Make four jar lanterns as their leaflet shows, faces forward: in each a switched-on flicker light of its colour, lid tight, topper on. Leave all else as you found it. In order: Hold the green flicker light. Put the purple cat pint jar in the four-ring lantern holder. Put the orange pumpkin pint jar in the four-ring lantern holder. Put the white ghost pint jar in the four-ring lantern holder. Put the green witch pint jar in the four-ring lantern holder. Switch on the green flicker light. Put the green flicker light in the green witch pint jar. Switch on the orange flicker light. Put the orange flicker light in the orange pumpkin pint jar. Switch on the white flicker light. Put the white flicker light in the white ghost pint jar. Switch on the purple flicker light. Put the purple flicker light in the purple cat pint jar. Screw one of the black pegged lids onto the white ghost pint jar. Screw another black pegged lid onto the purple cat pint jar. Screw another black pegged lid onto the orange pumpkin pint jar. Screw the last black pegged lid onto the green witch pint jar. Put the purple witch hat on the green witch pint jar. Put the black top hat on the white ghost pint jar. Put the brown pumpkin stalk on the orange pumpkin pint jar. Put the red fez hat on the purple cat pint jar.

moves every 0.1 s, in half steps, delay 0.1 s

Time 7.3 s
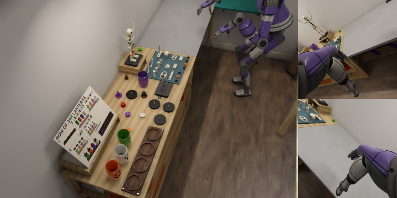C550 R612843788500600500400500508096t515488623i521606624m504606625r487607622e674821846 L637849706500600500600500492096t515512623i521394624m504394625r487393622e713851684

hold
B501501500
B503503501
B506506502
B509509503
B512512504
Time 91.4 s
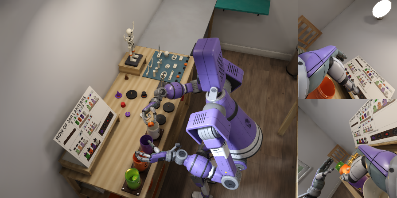C550 R480830481517524404401500483018t515524624i515569625m507545563r490543556e563839558 L469829436423499564563522575096t515509624i521397625m504397625r487397622e587839391

L495618502499460448500
L489612511499468459500e466536549
L482600512498478471500t500497500i500501500m500502500e458530535
L477584510498486484500t500494500i500504500m500505500r500504500e464524527
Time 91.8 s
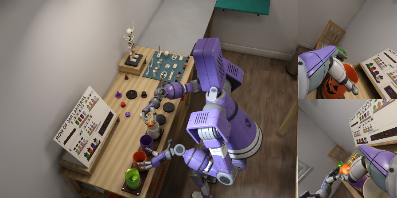C550 R480831481517524404401500483018t515524624i515569625m507545563r490543556e563839558 L467854433413531538541502591096t515509624i521397625m504397625r487397622e583846400

L477564508t500494500i500505500m500505500e469516514
L484540507t500495500i500505500m500505500r500504500e476508501
L490524505t500494500i500505500m500505500r500504500
L495510502t500494500i500505500m500505500r500504500
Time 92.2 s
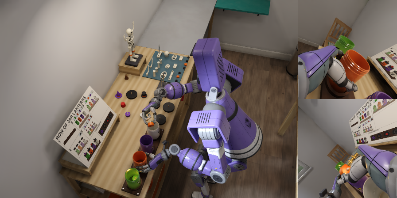C550 R480831481517524404401500483018t515524624i515569625m507545563r490543556e563839558 L463868435413537532535500594084t515502624i521403625m504403625r487401622e576849403

Lt500494500i500502500m500501500r500504500
Lt500497500m500501500r500505500
Lt500490501i500506501m500503500r500506500
Lt500482500i500511501m500506500r500502500
Lt501478499i499513501m500507500r501502500
Lr501503500
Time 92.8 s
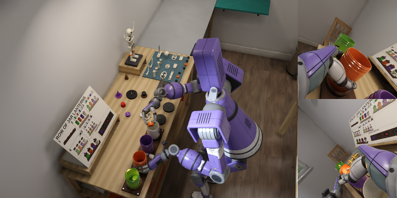C550 R480831480517524404401500483018t515524624i515569625m507545563r490543556e563839558 L462869435413537532535500594076t515497624i521406625m504405625r487406622e575850403

R499492497502506501500 L500498500t501478499m500507500
R497480492504512500500 L500492500i500513501
R495458481511522500500 L500480500
R492442471515534500500 L501466498497500501500
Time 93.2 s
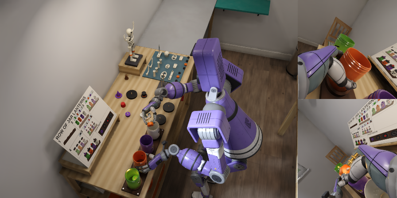C550 R479828479511526404401501489018t515524624i515569625m507545563r490543556e563839559 L462869435413537532535500594075t515496624i521407625m504406625r488406622e575850403

R486442458518544498500 L508458497491500505500
R479456449518550498500 L513452494484500509500
R473480444518552498500 L519450495476500512500
R471508443518550498500e469528398 L527446491463500518500
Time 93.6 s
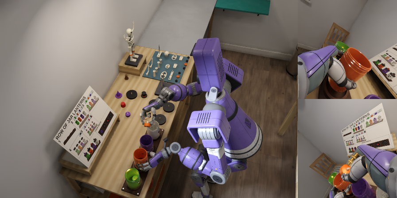C550 R475818471483538409402501519018t515524624i515569625m507545563r490543556e558840553 L464860434412536529535509593075t515496624i521407626m504406625r488406622e576849402

R476526447518544498500e478520408 L534440490454500523500
R484528464513532499500e492516432 L534438490449500525500
R491522479507518498500 L526442495448500527500
R497512492504508500500 L506448500448500527500
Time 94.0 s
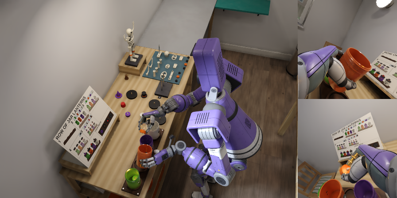C550 R470823462460547421411498545018t515524624i515569625m507545563r490543556e554845535 L470848432407531518531544584075t515496624i521407626m504406625r488406622e580846398

L483456510448502527500
L460464519447502526500
L451470521452500524500
L454476518460500521500
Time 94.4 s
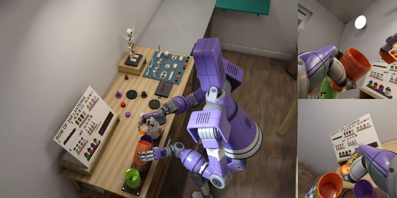C550 R470823462458548423411498546018t515524624i515569625m507545563r490543556e554846532 L465839434402518509520577561075t515496624i521407626m504406625r488406622e575846395

L464482514471500514500
L477488508482500508500e467502491
L490494505491500505500e481500493
R500500500
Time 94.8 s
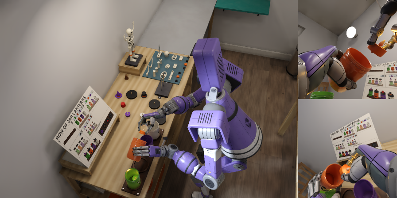C550 R470824462458548423411498546018t515524624i515569625m507545563r490543556e554846532 L459835436401510506512588545075t515497624i521407626m504406625r488406622e565848394

hold
hold
R498504495 Lr499503500
R496506488
R494510478
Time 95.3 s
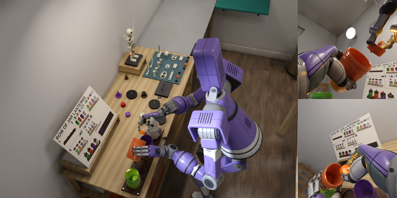C550 R470824462458548423411498546018t515524624i515569625m507545563r490543556e554846532 L459835436401509507511589545075t515497624i521407626m504406625r488406622e564848394

R491512473
R488516470501500498500
R489516472
R493514480
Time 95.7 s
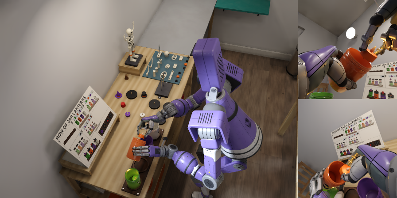C550 R468826456459548423411498546018t515524624i515569625m507545563r490543556e553846528 L459835436401509507511589545075t516497624i521407626m504407625r487407621e564848394

R496514488
R498508495
R498506499
hold
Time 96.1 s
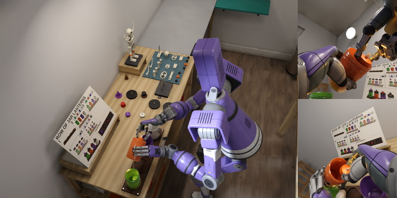C550 R466829453459548423411498546018t515524624i515569625m507545563r490543556e553847525 L459835436401509507511589545075t516497624i521407626m504407625r487407621e564848394

Rt502522494i503478493
Rt501508499i501492499 L500498500
Rt500499500i500501500
Rt500499500i500501500
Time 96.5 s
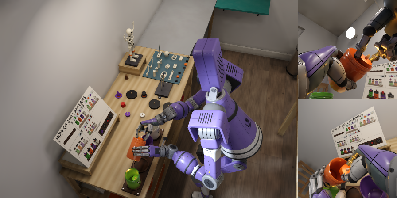C550 R466829453459548423411498546019t516523625i515570626m507545563r490543556e553847525 L459835436401509507511589545075t515497624i521407626m504407625r487407621e564848394

Rt500499500i500502500 Lt500478499i500511501r501504501
Rt500498500i500502500
Rt500497500i500503500
Li500511500r500502500
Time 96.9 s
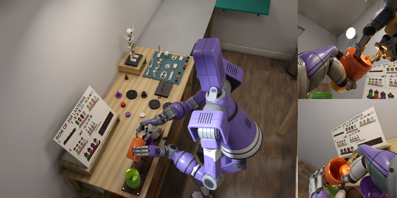C550 R466829453459548423411498546023t515521625i515573626m507545563r490543556e553847525 L459835436401509507511589545075t515497624i521407626m504407625r487407622e564848394

Ri500501500m500499505r500499504
Rm500499506r500499505
Rm500500506r500499505
Rm500500506r500499505
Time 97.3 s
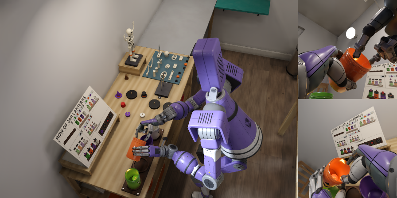C550 R466829453459548423411498546025t515519625i515575626m507544568r490541560e553847525 L459835436401509507511589545075t515497624i521407625m504407625r487407622e564848394

Rm500500505r500499505
Rt500501500
Rm500500502
Rr500500501
L500498500498500499500
hold
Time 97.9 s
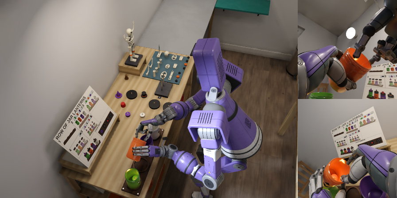C550 R466829453459548423411498546024t515520625i515575626m507544574r490540566e553847525 L459835436401509507511589545075t515497624i521407625m504407625r487407622e564848394

hold
R504496506t500498500i500502500 L496504488504502495500
R509492516502500501500t500494500i500506500 L494510476509504488500
R515486534504496501500e500494539 L500516461516504481500
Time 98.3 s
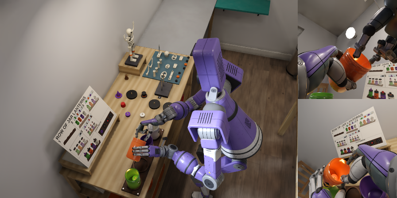C550 R466829453459548423411498546024t516520625i515575626m507544574r490540566e553847525 L459835436401510507512589545075t515497624i521407625m504407625r487407622e564848393

R520482553508492501500e498486564 L511518457525502475500
R525482579519482501500 L531514471534496473500
R529486602532472502500 L550508494542488476500
R530492615542464502500 L553500519547480484500
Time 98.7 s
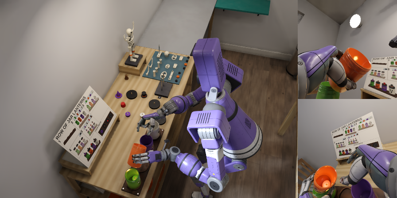C550 R470826464463553424409494541033t515514625i515580626m507544574r490540566e554844538 L461839428404525512527576560075t515497624i521407625m504407625r487407622e571845391

R528496625551456501500 L539496533552474488500e522528580
R527500627554452500500 L506506528554480489500e481528559
R527502627554452500500 L476526516553488486500e461524534
R529504628555452502500 L462554504553500485500e467514513
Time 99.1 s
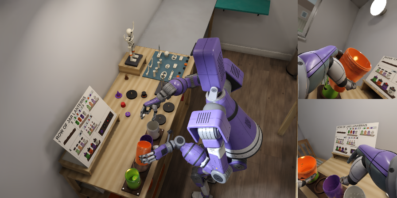C550 R477826489482577438402484510033t515514625i515580626m507544574r490540566e555828567 L468840433405532508523547585075t515497624i521407625m504407625r487406622e577849404

R530502626555452502500 L466574499550510483500
R531504624554452500500 L481582499542514486500
R530504619554454500500 L493578502532514489500
R528504610549458502500 L501558503521510491500t502478499
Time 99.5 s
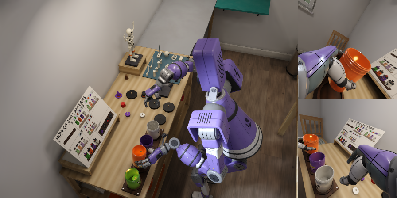C550 R483828513495593464404485476033t515514625i515580626m507544574r490540566e563809584 L462852434409536522528515595075t514497624i521407625m504407625r487406622e572850404

R524504591540464501500 L503532503510506495500
R517504565528474500500 L503514503
R510502540518484498500 L502504501501502498500
R504500517509494499500
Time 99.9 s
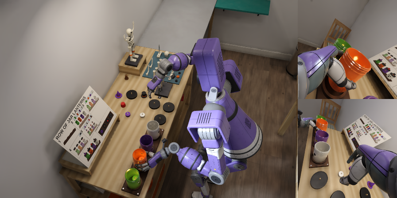C550 R489829536499600497416498445033t515514625i515580626m507544574r490540566e569801590 L462863435412536532535500594075t514497624i521407625m504406625r487406622e574849402

hold
hold
hold
L500502500t503478499i499511501
L498506499499502497500
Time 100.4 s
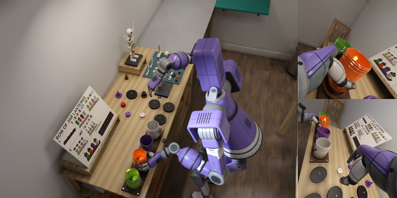C550 R489829538500600500418500443033t515514625i515580626m507544574r490540566e569800590 L462863435413537533535500594075t514497624i521407625m504406625r487406622e574849401

L498512499
L499516497499502497500
L501520498
L503522499501500498500
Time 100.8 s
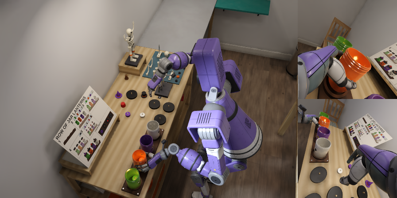C550 R489829538500600500418500443033t515514625i515580626m507544574r490540566e569800590 L461866435414538534537500593075t516496624i520407625m504406625r487406622e573849401

L502518501
L500512500t501484500i500509501m501505500
L500506500t500494500i500503500m500502500r500501500
L500502500t500501500i500499500m500499500r500499500
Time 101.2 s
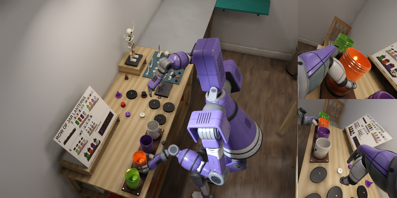C550 R489829538500600500418500443033t515514625i515580626m507544574r490540566e569800590 L462869435414539534536500593075t515497624i520407625m504406625r487406622e574849401

Lt500501500r500498500
Lt500501500i500498500m500498500r500498500
Lt501501500i500497500m500497500r500497500
Lt501506500i500494500m500494500r500494500
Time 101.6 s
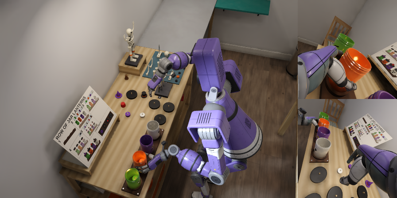C550 R489829538500600500418500443033t515514625i515580626m507544574r490540566e569800590 L462869435414539534536500593080t515499624i520405625m504404625r487404622e574849401

Lt500510500i500492500m500492500r500492500
Li500496500m500495500r501495500
hold
hold
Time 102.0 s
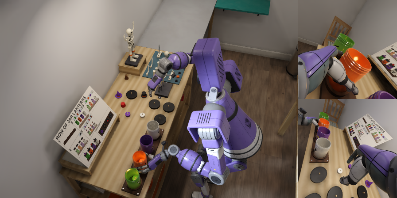C550 R489829538500600500418500443033t515514625i515580626m507544574r490540566e569800590 L462869435414539534536500593096t515509624i520397625m503397625r487397622e574849401

hold
R492512499500504500500 L504492500
R484528498500508500500 L510482497i501500500
R468554494500516500500 L516466493
R454574491500522500500 L521452491
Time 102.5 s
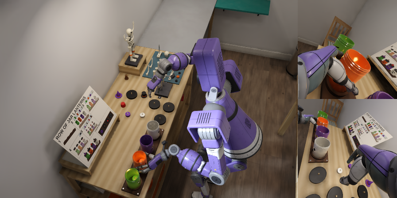C550 R488831538500600500417500445033t515514625i515580626m507544574r490540566e569802589 L462868435414539534536499593096t515509624i520397625m503397625r488397622e575849401

R440596489500530500500 L523448490
R433608489500532500500 L518456492
R432614488499534502500e460554454 L513472494
R434610487499534502500 L505486498
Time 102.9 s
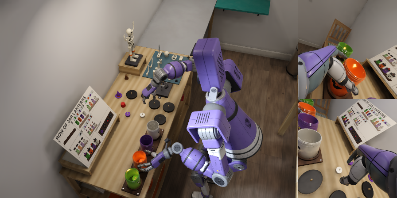C550 R478847536501600500409501459033t515514625i515580626m507544574r490540566e562811583 L467859433414539534536499593096t515509624i521399626m503397625r488397622e578847397

R444590489501528503500
R458566492501520503500 L500500500
R475540497501512503500
R487520499502508501500
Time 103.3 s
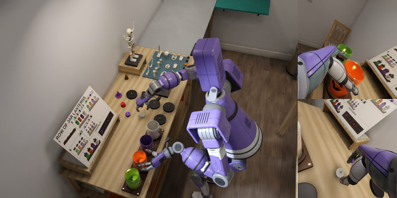C550 R466867534501600500402501479033t515514625i515580626m507544574r490540566e555820574 L468856433414539534536500593096t515509624i521399626m503397625r488397622e578846397

hold
hold
hold
R503506499
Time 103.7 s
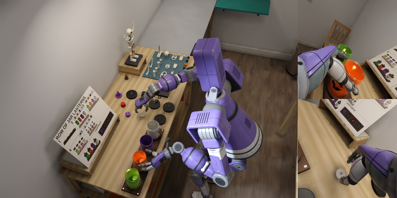C550 R463871534500600500401500484033t515514625i515580626m507544574r490540566e554822572 L468856433414539534536500593096t515509624i521399626m503397625r488397622e578846397

R503512499499500502500
R503524499
R502534501t500505500i500497500
R501540498t500507500i500495500
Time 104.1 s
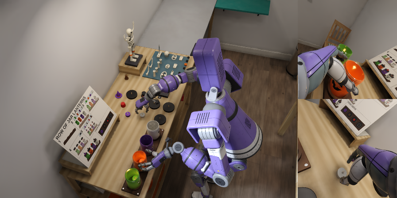C550 R464874534500600500401499484033t515514625i515580626m507544574r490540566e555823572 L468856433414539534536500593096t515509624i521399626m503397625r488397622e578846397

R500538500i500495500
R500528500t500505500i500494500
R500516500t500504500i500494500
Rt500504500i500494500
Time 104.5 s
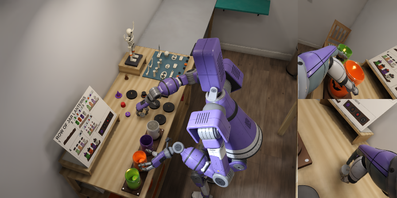C550 R464881534500600500401500484023t516521625i515575626m507544574r490540566e556826570 L468856433414539534536500593096t515509624i521399626m503397625r488397622e578846397

R500502500t500504500
Rt500509498i501489498m500500499r500500499
Rt501520494i503479494m500500497r500500497
Rt502528490i504472489
Ri504472490m500500497r500500497
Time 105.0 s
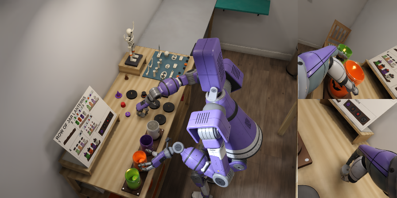C550 R464882534499600500401499484018t515524624i515570626m507544573r490540565e556826569 L468856433414539534536500593096t515509624i521399626m503397625r488397622e578846397

R500498500t502529491i504472490m500500497r500500497 L500498500
R500492500m500500497r500500497 L503490508500504504500
R503484499496500499500m500500497r500500497 L507476516500510511500
R509466493486500497500 L514454531500518522500
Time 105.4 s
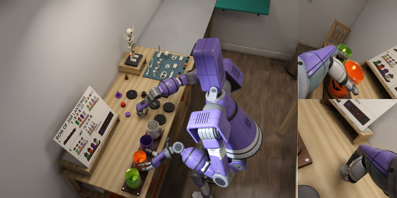C550 R464881534499600500401499484017t515524624i514569625m507544569r490540561e556826570 L468855433414538535537500593096t515509624i521399626m503397625r488397622e578846397

R519448486474500496500t503529490m500500497r500501497 L518434546500526532500
R530428478455500493500e527476534 L524426563501534541500
R540418469439500491500t502529490m500500497e535476537 L528428576501538546500
R547408463429500489500r500501499e542484534 L534446593502542550500e493496486
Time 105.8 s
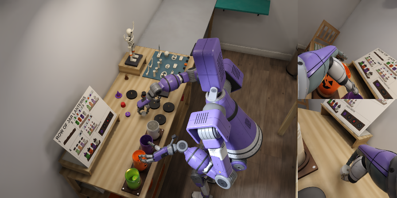C550 R468872530503598482401500484017t516524624i514569625m507544566r490541557e559823574 L471843442415520549551509585096t515509624i521399626m503397625r488396622e581843393

R553408459423498487500 L538466605502542550500e468506488
R554408457421498488500m500501499r499501499 L541484615502544550500e439514491
R552410456421500488500 L540494617502542550500e417520497
R553416454422500486500 L535496606502538544500e412520504
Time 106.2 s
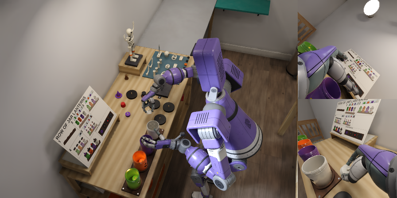C550 R478852520510577437401499484017t516524624i514569625m507544563r490542556e568821579 L479833464430493571567530568096t515509624i521399626m503397625r488396622e576844391

R549422457427498488500 L528494586501532535500
R541436462439498491500 L520494559501522524500
R528452472454500492500 L511498532501512513500
R516474482472500495500 L504498512500506506500
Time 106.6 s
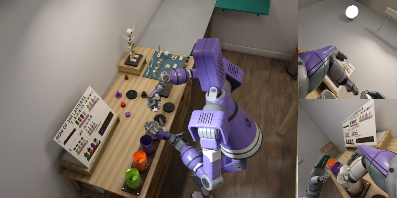C550 R488834511515537408401500484017t516524624i514569625m507545563r489543556e577826578 L486832483451477584570547554096t515509624i521399626m503397625r488396622e561848393

R507488492
hold
R502500501498500499500
hold
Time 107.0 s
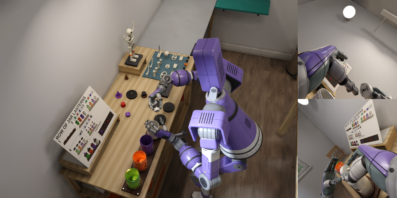C550 R491830508515525404401500484017t516524624i514569625m507545563r489543556e579828577 L487832484454476585570549552096t515509624i521399626m503397625r488397622e559848393

R500500500
L499500502
L498496506
L497488512
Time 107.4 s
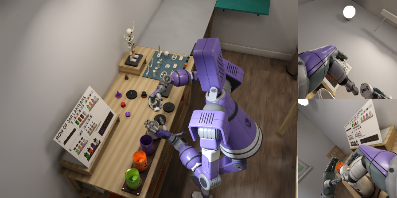C550 R491830508515524404401500484017t516524624i514569625m507545563r489543556e579829576 L487832484454476585570549552096t515509624i521399626m503397625r488396622e559848393

L496478520
L493472528
L492470531
L493476529
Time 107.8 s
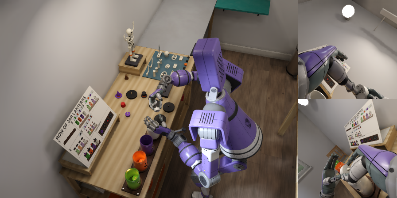C550 R491830508515524404401500484017t516524624i514569625m507545563r489543556e579829576 L485827489454476585570549552096t515509624i521399626m503397625r488396622e560850397

L495486524
L494496515
L493504508
L491508507
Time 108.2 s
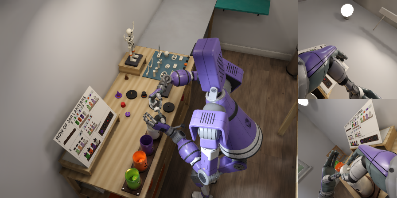C550 R490830509515524404401500484017t515525624i514569625m507545563r489543556e579828577 L484824493454476586570549551096t515510624i521399626m503397625r488396622e559851402

L490510505
L490510505t499498501
L491510501t498497501
L494510498t498497501
